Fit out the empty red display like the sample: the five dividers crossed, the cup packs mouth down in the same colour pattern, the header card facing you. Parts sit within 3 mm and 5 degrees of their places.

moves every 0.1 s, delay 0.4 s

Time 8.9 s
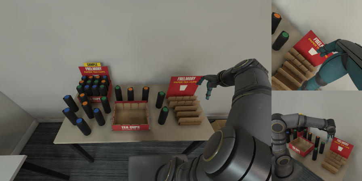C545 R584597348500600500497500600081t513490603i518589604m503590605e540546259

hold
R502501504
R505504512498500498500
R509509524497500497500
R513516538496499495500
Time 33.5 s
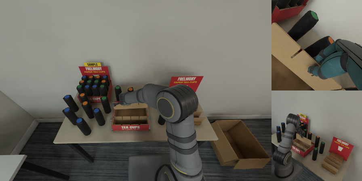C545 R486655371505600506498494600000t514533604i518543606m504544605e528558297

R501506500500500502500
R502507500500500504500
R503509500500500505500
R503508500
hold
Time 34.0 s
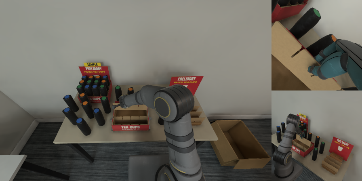C545 R486658371504600507498493600000t514534604i518544606m504544605e526560299

hold
hold
Rt502514495i499488495
hold
R502500501
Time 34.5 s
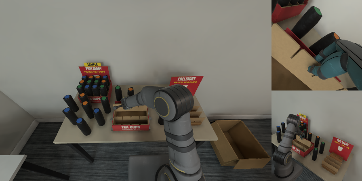C545 R486660371500600507498493600000t514534604i518544606m504544605e527560299

R502497501
R502493501
R502487500
R501483500
R501482500
R500484500
hold
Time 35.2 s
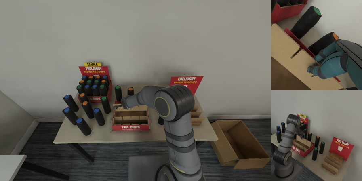C545 R486658371500600507499493600000t514533604i518543606m504544605e527559298

hold
hold
hold
hold
R502500500501499499500
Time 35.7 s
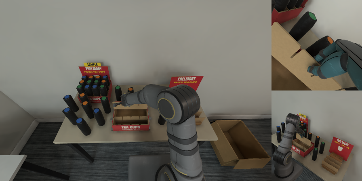C545 R486653371500600507498493600000t514533604i518543606m504544605e528557296

R502502500503498498500
R502503499505498497500t501515494i498489495
R501504499506498497500
R500506499504498497500
R501509499
R500509500501499499500
R499508500
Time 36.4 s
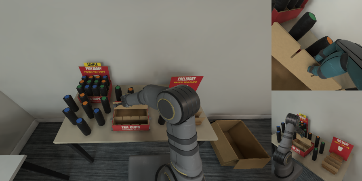C545 R486654371502599511496489599000t514533604i517544606m504544605e527557295

R499506500500500502500
R500506500500500503500
R503508500500500504500
R504509501500500505500
R504508501
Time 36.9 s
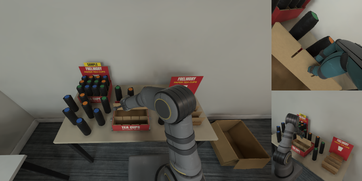C545 R486657370504599513495487599000t514533604i517544606m504544605e526559297

hold
hold
hold
hold
R501505500
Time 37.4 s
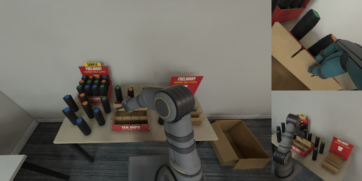C545 R487660371498599513496487599000t513533604i517544605m504544605e527559298

R501512500
R501524500501500500500
R501533500
R500536500
R500532500
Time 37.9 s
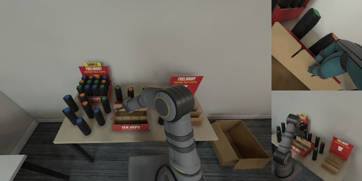C545 R487662370498599513496487599000t513533604i517544605m504544605e526560299

R500525500500499500500
R501518500t501511496i500491497m500496498
R501511500t500504499i500497499m500499499
R501505500500500500500t500499500i500501500m500501500
Rt500499500m500501500
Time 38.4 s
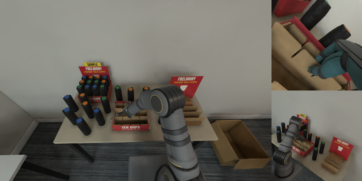C545 R487674370499599513495486599000t513533604i517544605m504544605e525567307

Rt500498500i499502500m500502500
Rt500498500i499502500m500503500
Rt500494500i500508500m500507500
R501500500t500492500i500509500m500508500
Rt500495500i501507500
hold
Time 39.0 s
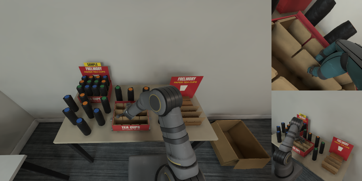C545 R487677370499599513495486599003t513531604i517546606m504547606e524569309

hold
hold
hold
hold
R501492500
